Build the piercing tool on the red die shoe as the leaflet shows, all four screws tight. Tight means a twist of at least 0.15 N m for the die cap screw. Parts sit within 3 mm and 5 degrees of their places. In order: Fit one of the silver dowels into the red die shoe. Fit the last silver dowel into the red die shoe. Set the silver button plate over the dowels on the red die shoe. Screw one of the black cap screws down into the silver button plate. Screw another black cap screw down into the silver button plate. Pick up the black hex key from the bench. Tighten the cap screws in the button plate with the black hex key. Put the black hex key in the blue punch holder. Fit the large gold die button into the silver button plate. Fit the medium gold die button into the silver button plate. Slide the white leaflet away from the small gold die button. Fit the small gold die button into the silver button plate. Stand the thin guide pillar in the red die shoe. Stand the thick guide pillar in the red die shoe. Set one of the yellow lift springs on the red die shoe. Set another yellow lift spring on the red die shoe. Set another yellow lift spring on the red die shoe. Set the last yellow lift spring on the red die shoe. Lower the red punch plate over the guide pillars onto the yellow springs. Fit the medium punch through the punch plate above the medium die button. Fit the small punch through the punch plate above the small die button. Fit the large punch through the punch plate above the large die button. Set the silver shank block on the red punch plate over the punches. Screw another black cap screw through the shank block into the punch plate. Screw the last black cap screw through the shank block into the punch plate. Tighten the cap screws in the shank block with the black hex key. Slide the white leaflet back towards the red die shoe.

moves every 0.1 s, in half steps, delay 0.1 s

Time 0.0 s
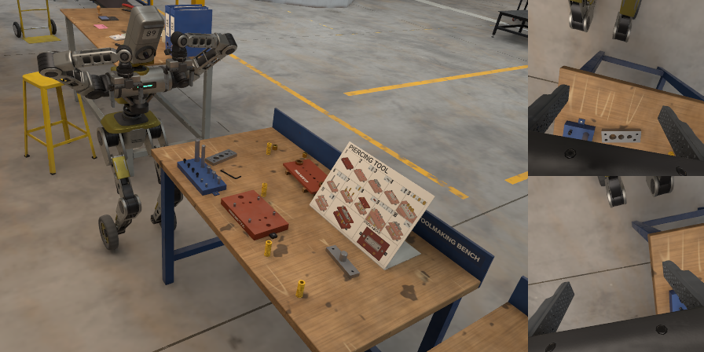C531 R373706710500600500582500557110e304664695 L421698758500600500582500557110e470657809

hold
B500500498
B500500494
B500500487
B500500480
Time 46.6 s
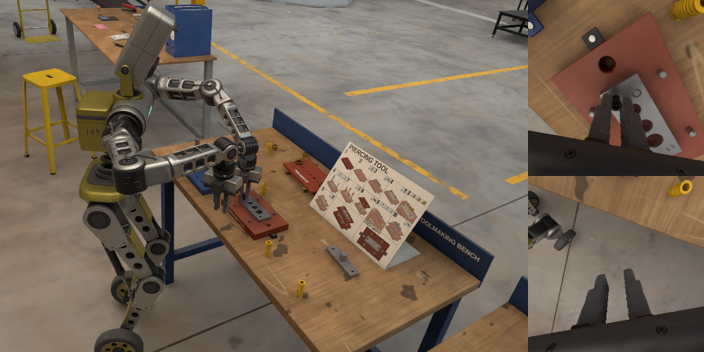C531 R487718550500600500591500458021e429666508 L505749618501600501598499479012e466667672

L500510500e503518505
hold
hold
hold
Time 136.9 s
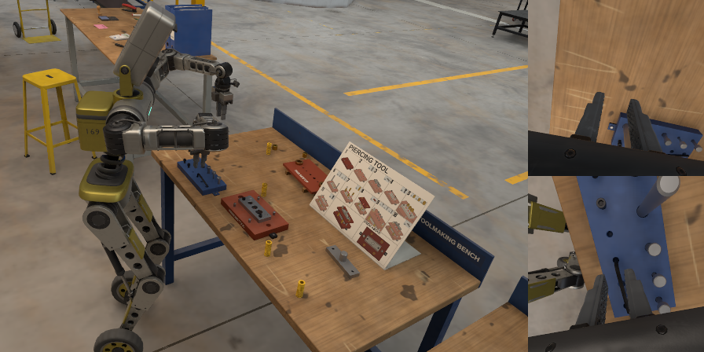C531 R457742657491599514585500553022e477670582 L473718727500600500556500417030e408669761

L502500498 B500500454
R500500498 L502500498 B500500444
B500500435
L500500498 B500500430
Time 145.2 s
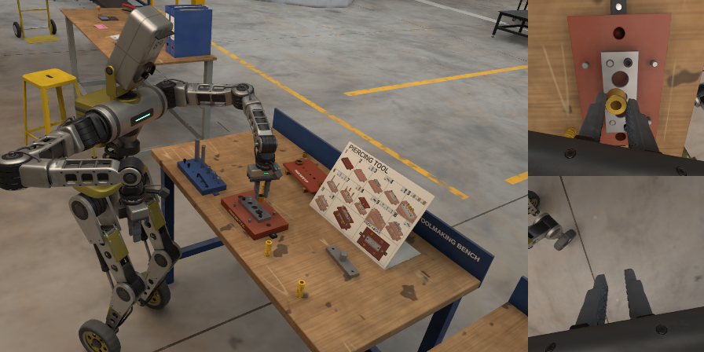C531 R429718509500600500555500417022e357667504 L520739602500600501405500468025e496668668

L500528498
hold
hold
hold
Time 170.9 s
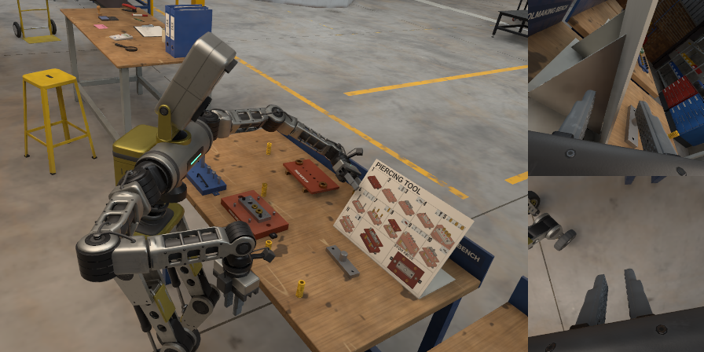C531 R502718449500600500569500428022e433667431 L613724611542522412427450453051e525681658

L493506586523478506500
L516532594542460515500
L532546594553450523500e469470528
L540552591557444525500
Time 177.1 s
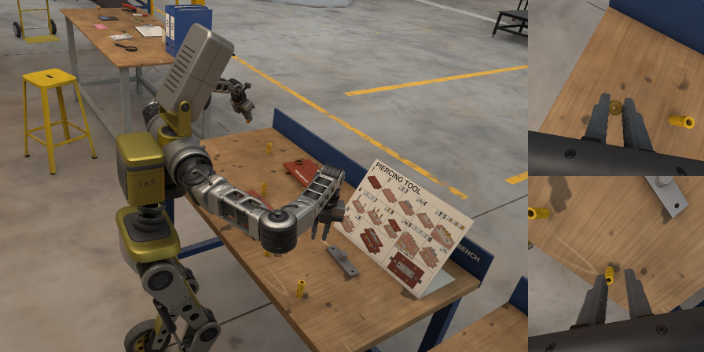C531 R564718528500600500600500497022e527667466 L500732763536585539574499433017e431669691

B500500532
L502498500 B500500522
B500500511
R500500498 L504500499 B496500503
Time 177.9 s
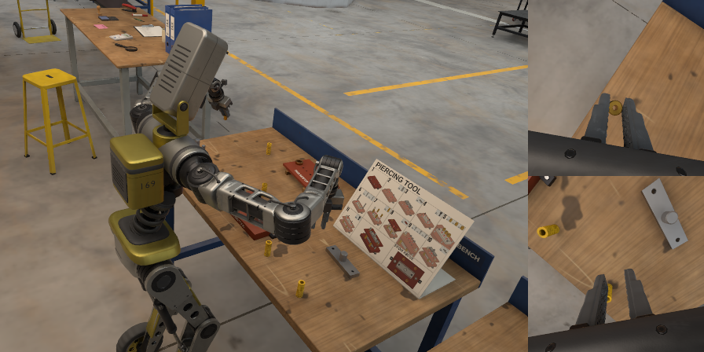C531 R563718538500600500600500508022e532667472 L475732766531585543581500441017e414669687

hold
hold
hold
hold
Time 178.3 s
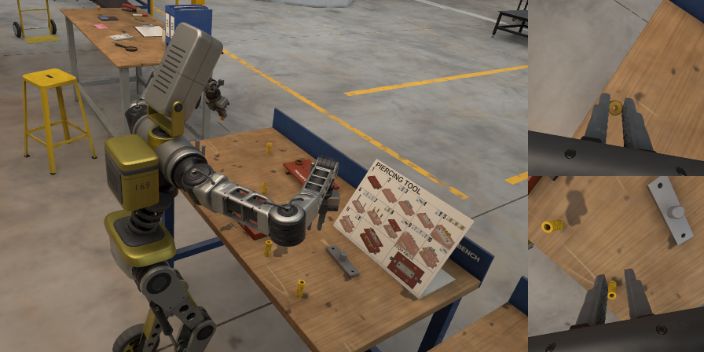C531 R561718537500600500600500508022e530668471 L473732764531585543581500441017e412669685

hold
hold
hold
L501480492500508500500
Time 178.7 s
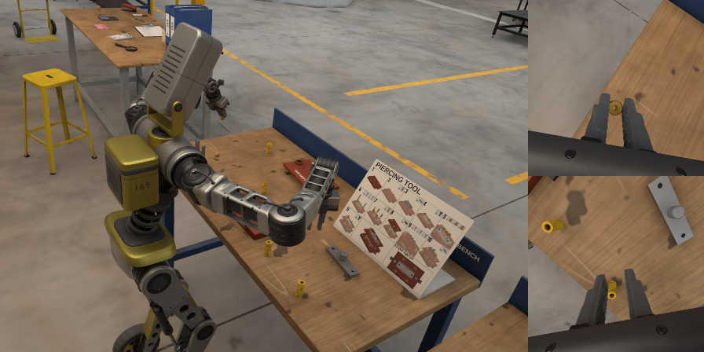C531 R561718537500600500600500508022e530668471 L473732764531585543581500441017e412669686

L507464479500516500500
L517464442500526500500e450488496
L527472407500536500500e434492494
L532486388500538500500
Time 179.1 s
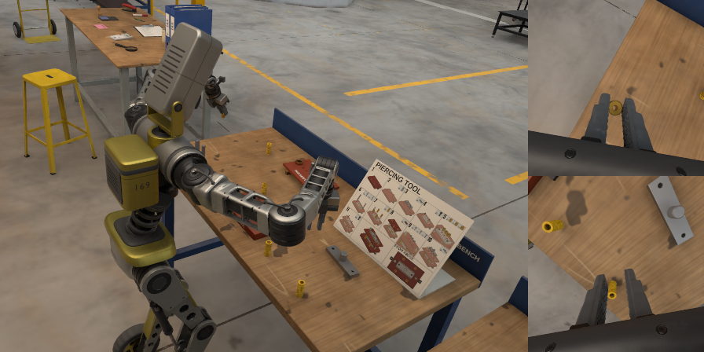C531 R561718537500600500600500508022e530667471 L475726758536585539573500432017e406667685

L534500376500538500500
L534506372498538500500
L534508372498536500500
L536508372498536500500
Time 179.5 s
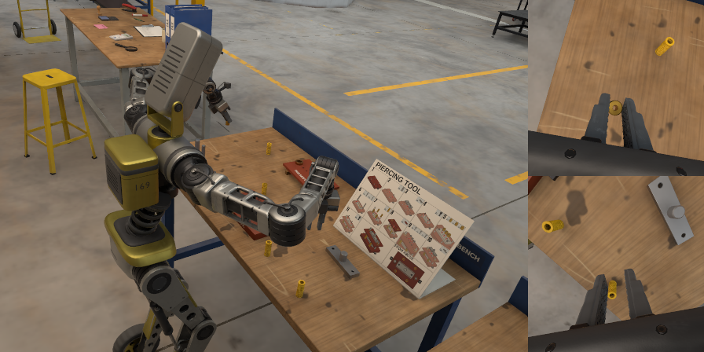C531 R560718537500600500600500508022e530667471 L482724732546584527551500414017e394667683

L534508372498536500500
L534510372500536500500e502496500
L534508372500536500500e512490502
L534508372498538502500e519490505
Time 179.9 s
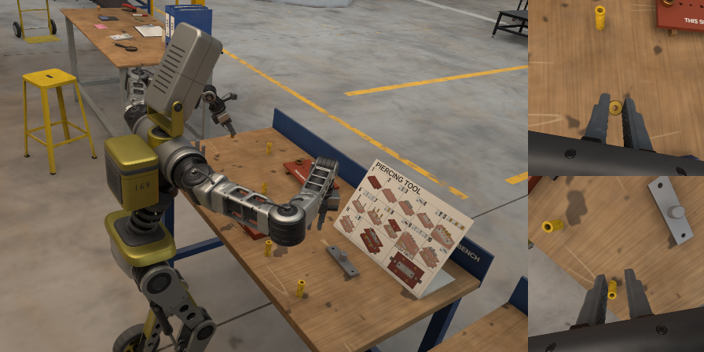C531 R560718537500600500600500508022e530667471 L490726703552584514526500403017e392668683

L532508371498538502500e527492506
L532508371500536500500e541486507
L532508373500536500500e552484506
L532506373500536500500
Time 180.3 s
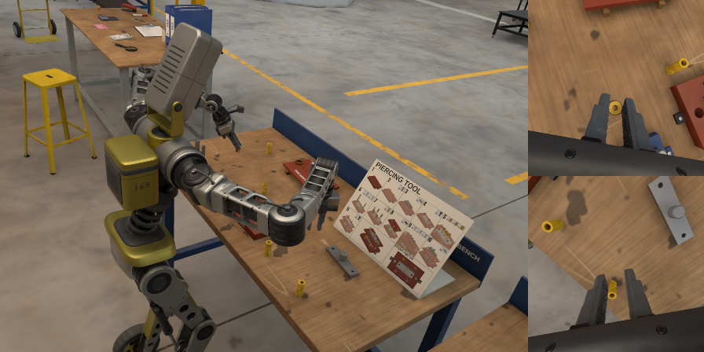C531 R560718537500600500600500508022e530668471 L497728674553585499498500400017e398665684

L530508373498536500500
L530506373498536500500
L530508373500536500500e590484494
L530510373500536500500e597484487
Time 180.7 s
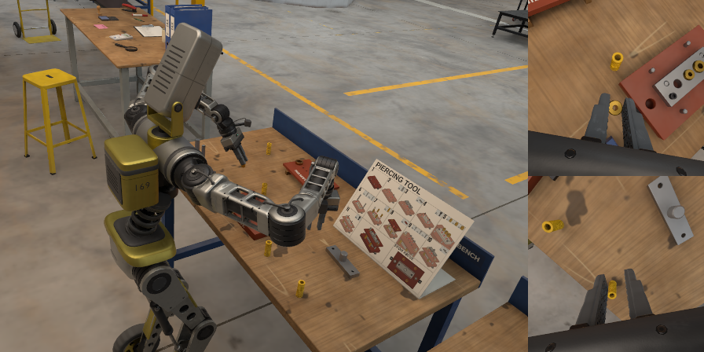C531 R560718537500600500600500508022e530668471 L504729646550585484470500405017e414663685

L529512377498536500500e598494479
L525524393498536500500e589508478
L519536416500534498500e572518481
L510544451500524498500e547524487
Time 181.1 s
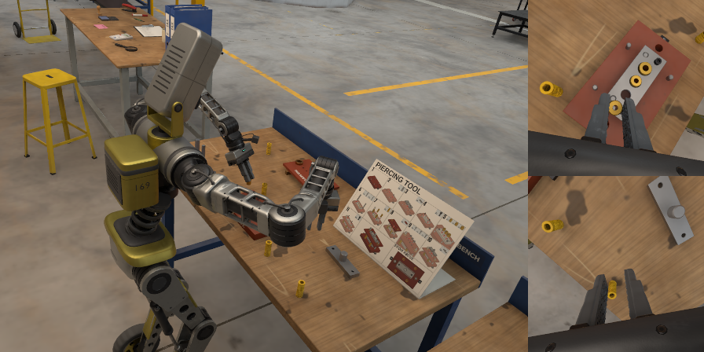C531 R560718537500600500600500508022e530668471 L510733619544585471445500417017e436661680

L503542480500514500500e523522496
L501524496500508500500e506514501
Le502504498
L500500502
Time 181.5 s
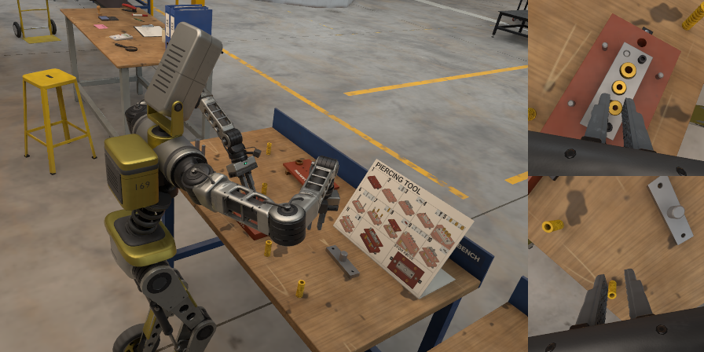C531 R561718537500600500600500508022e530667471 L512741612540585465434500425017e443666678

hold
L500502500
L504514501498500498500
L508526501
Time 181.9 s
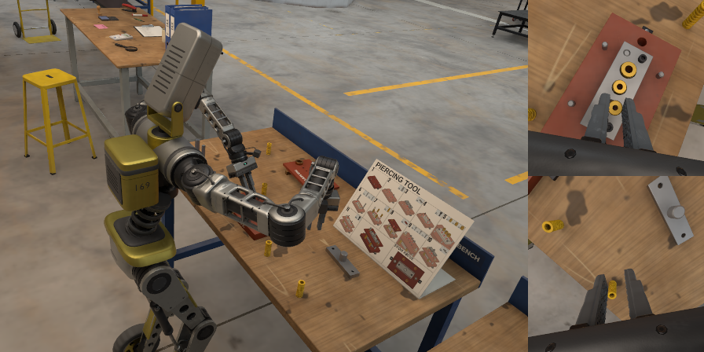C531 R560718537500600500600500508022e530668471 L512742612540585465434500425017e443666678

L506520501
hold
hold
hold
L500502500
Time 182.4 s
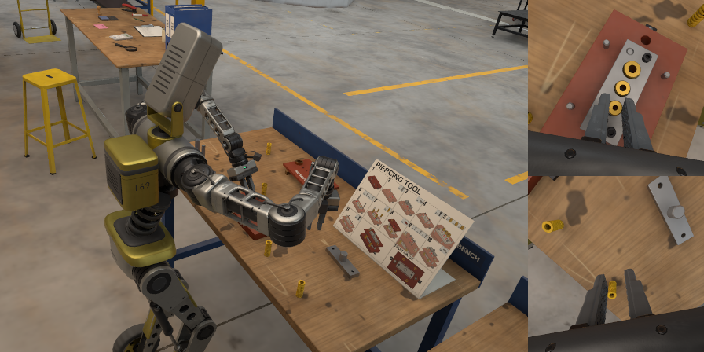C531 R560718537500600500600500508022e530668471 L513745612541584464434500425017e444669678

L500506500
L500510500
L500510502
L500510502
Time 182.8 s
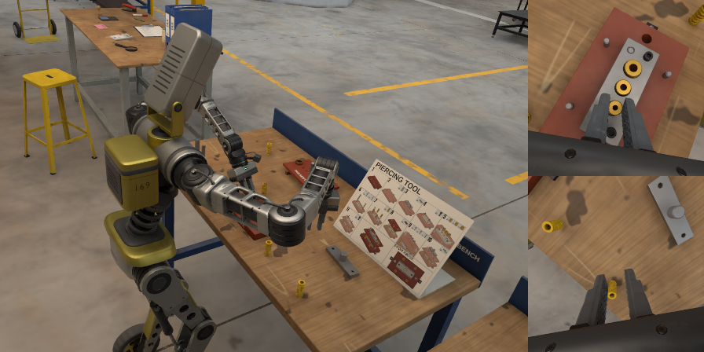C531 R560718537500600500600500508022e530668471 L513747612541584464434500425017e444669678

L500510500
L500512500
L500512500
L500510500
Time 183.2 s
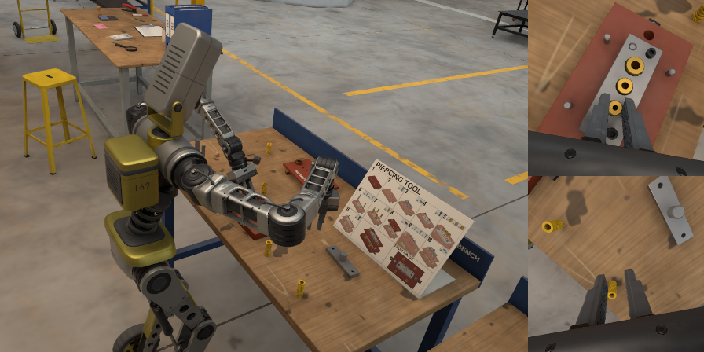C531 R560718537500600500600500508022e530668471 L513749613541584464434500425017e444671678

L500510500
L500508500
hold
L500502500502500500512
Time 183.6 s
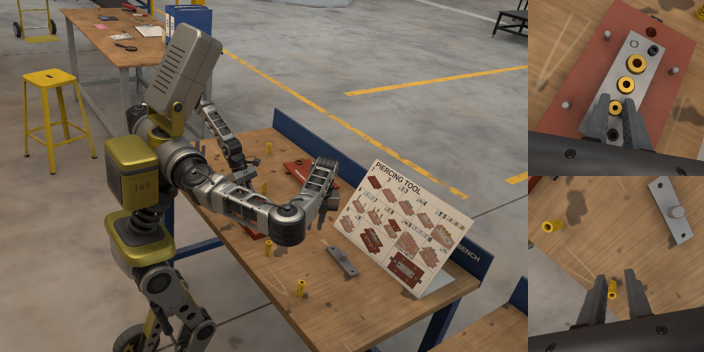C531 R560718537500600500600500508022e530668471 L513751613541584464434500425017e445672678

hold
hold
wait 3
L496478501502500502500e498476500
L491454509503500505505e492456499
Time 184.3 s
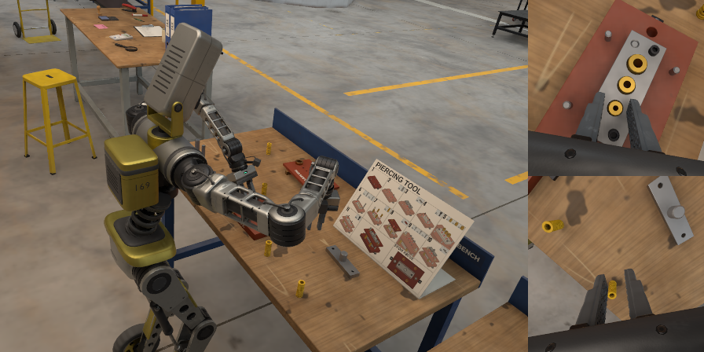C531 R560718537500600500600500508022e530668471 L513751613541584465434501425029e445672678

L470438538509500509500
L445436568514500516500
L427444590514500516500
L420458599514500516500
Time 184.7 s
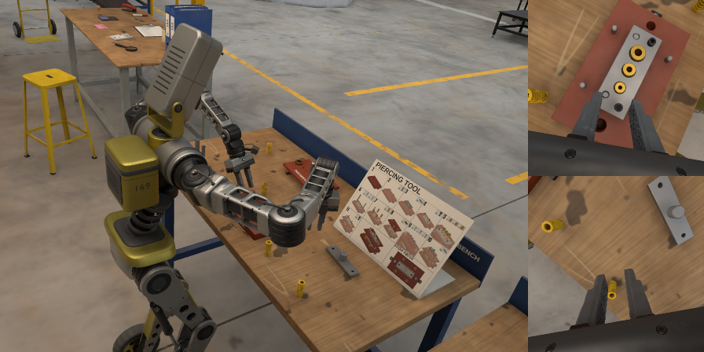C531 R561718537500600500600500508022e530668471 L506739621535589471434501425034e436661680

L415466602514500516500e395486514
L415466602513500518500e396494508
L415466604513500518500e394502502
L414468606516500517500e402510495
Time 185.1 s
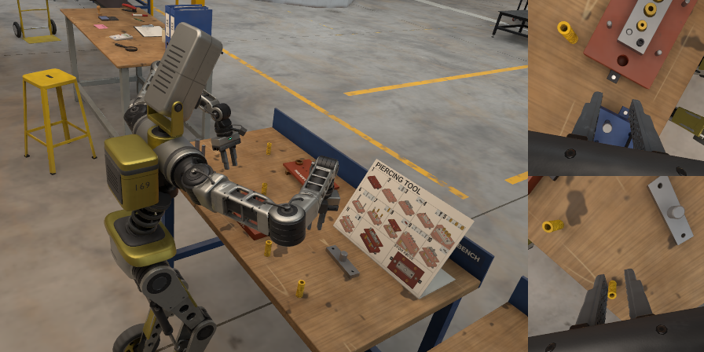C531 R560718537500600500600500508022e530667471 L488730643524595480434501425034e412658684

L415466604516502517500e410516490
L415468604513500518500e421524488
L420482599515500519500e437530488
L427498590515500519500e455532491
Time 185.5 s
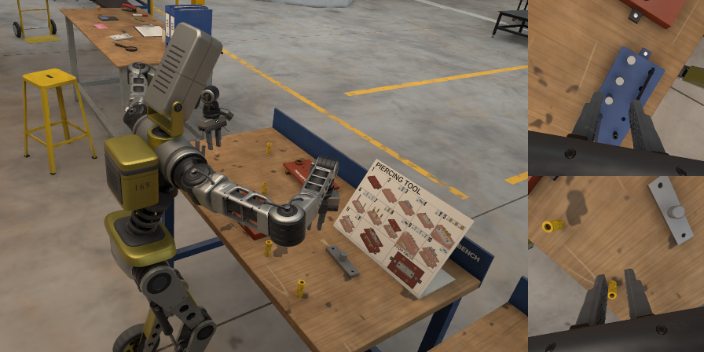C531 R560718537500600500600500508022e530668471 L469722666512599490434500425034e392662682

L450518563514500516500
L472532534510500512500
L490524515
L497510506
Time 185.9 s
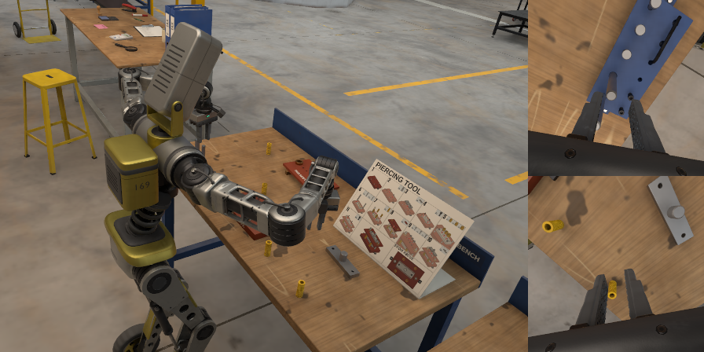C531 R560718537500600500600500508022e530667471 L458725679501600499433500425034e385667681

hold
L500500500
L500502500
L504514503
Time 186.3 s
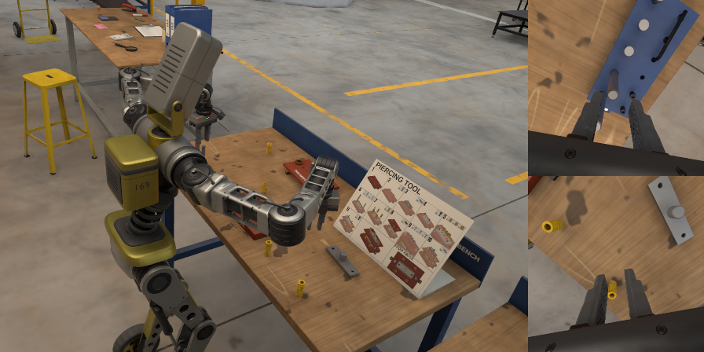C531 R560718537500600500600500508022e530667471 L458726680501600500433500425034e385667681

L505528505500500502500
L504538503
L502542500
L500540500
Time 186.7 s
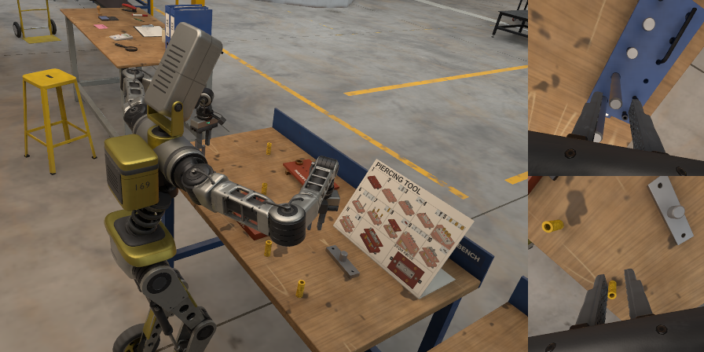C531 R561718537500600500600500508022e530667471 L459733681500600499433499425034e387668681

L500532500
L500518500
hold
hold
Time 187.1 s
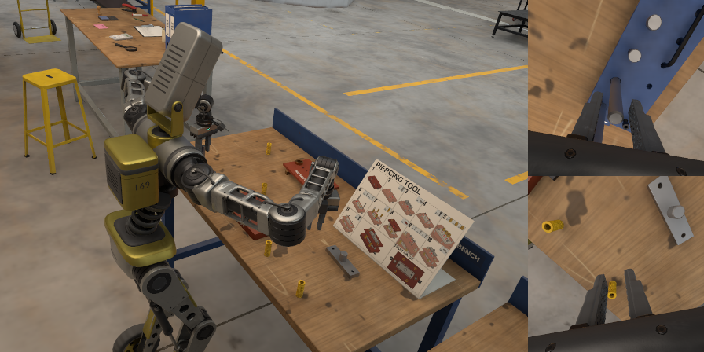C531 R560718537500600500600500508022e530667471 L459739681500600500433499425034e388669682

L500498500500500500466
hold
L500500500
hold
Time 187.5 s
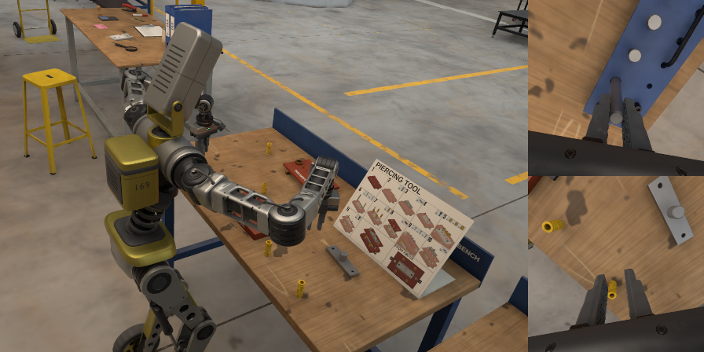C531 R560718537500600500600500508022e530667471 L459738681500600500433500425015e388669682

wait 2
L500476500
L503450496
L515428480
L533416459
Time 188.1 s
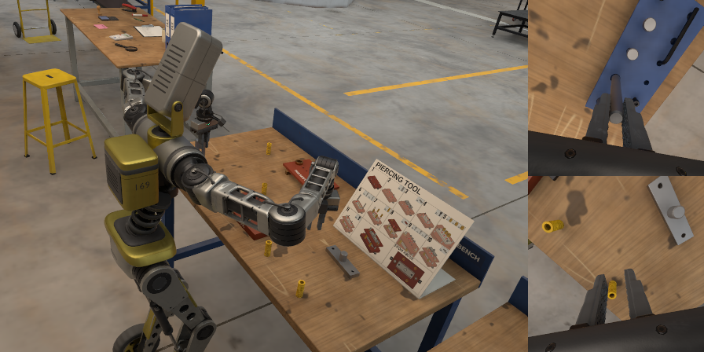C531 R560718537500600500600500508022e530667471 L459731680500600499434499425016e387668681

L554434429
L569464408
L579486397
L579496395e618454494
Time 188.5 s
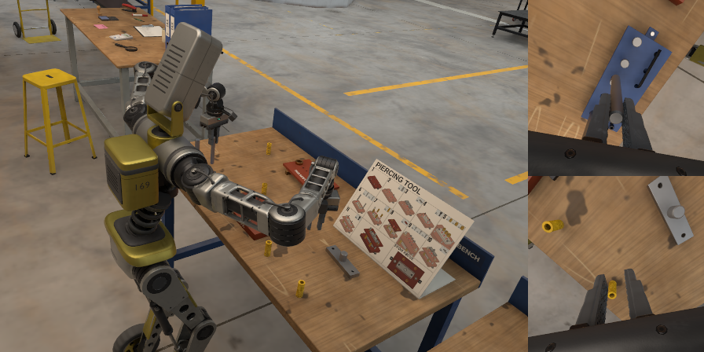C531 R560718537500600500600500508022e530667471 L472719663499600500433500425016e400660683

L579500395
L579500395
L582500393
L581500395e622478448
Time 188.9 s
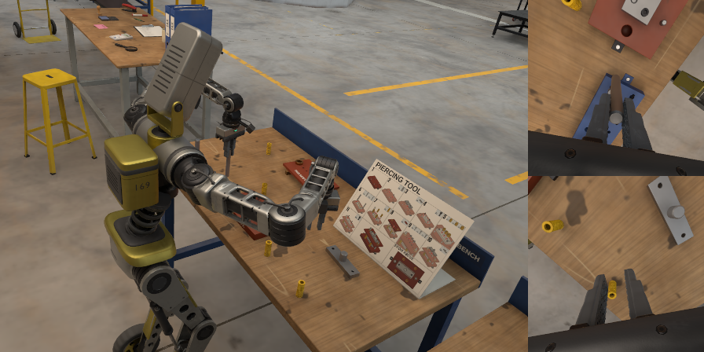C531 R560718537500600500600500508022e530667471 L489719640499600500433499425016e427652680

L579500395
L581500395
L581500395
L583500396
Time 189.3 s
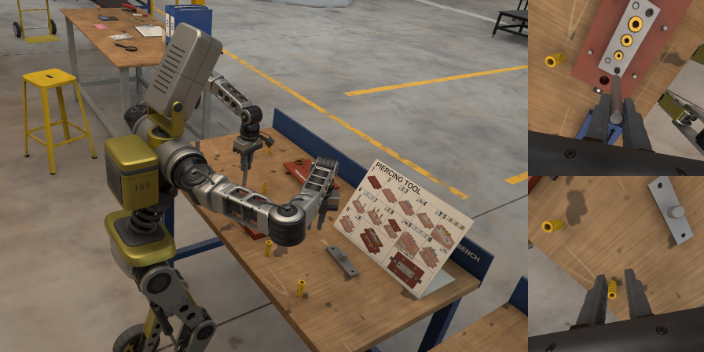C531 R560718537500600500600500508022e530668471 L507719616499600500433499425016e453649667

L581502395
L579510397
L568524414
L555538434
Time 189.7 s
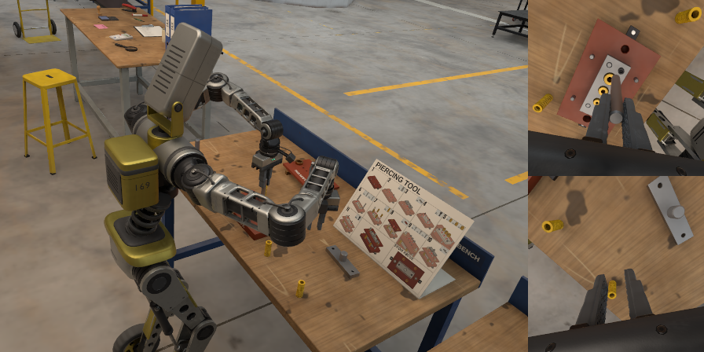C531 R561718537500600500600500508022e530668471 L524721593499600500433499425016e473652646

L535546461e528524452
L517546484e516522476
L506528499
hold
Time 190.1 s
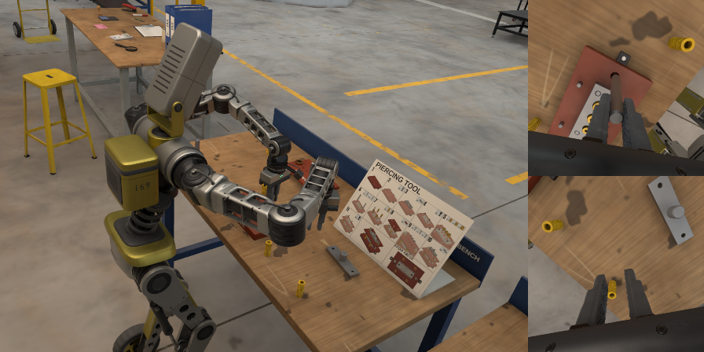C531 R560718537500600500600500508022e530668471 L529730586499600500433499425016e480658635

hold
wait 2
L500504502
L500508502502500500500
L500510500
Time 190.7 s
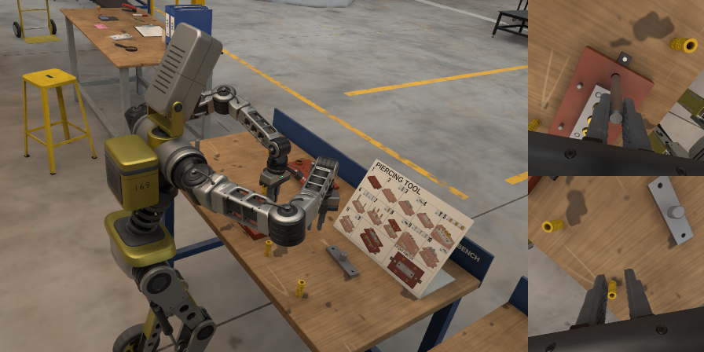C531 R560718537500600500600500508022e530668471 L530731586500600500433500425016e480659635

L502508498
L500508500
L500508500
L500510502
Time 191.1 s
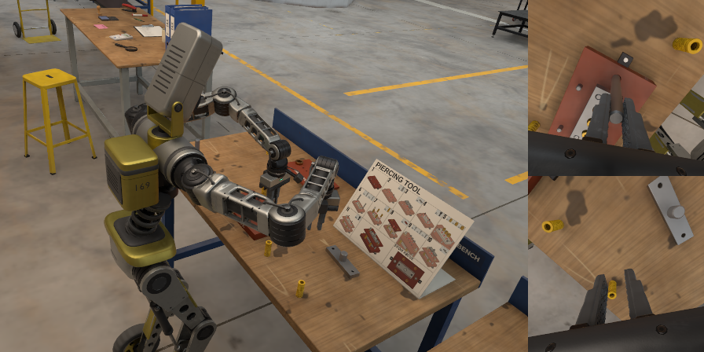C531 R560718537500600500600500508022e530668471 L530733586499600501433500425016e480660635

L500510500
L500508500
L500508500
L500508502
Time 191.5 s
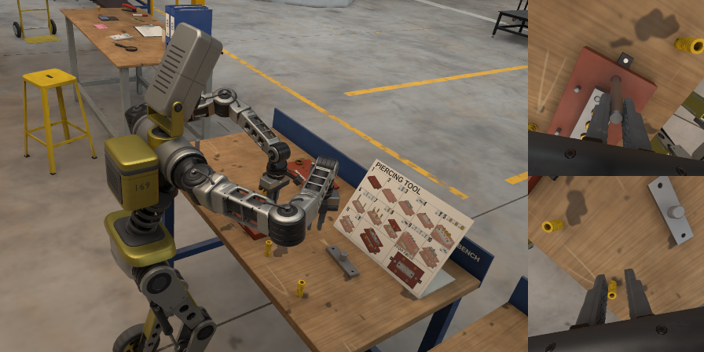C531 R560718537500600500600500508022e530668471 L530736586499600501433500425016e481661635

L500508500
L500508500
L500508500
hold
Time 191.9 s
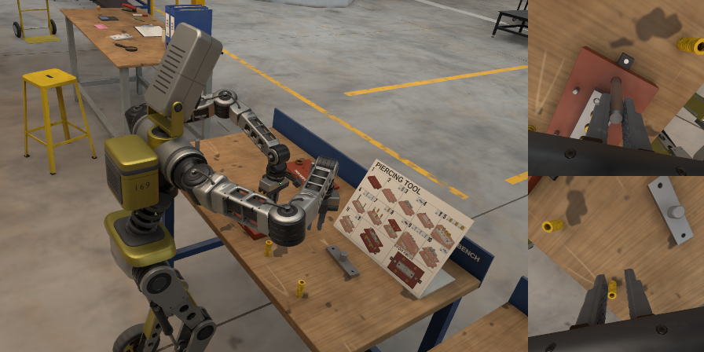C531 R560718537500600500600500508022e530668471 L530738586499600500433500425016e481662635

L500502500500500500512
hold
hold
hold
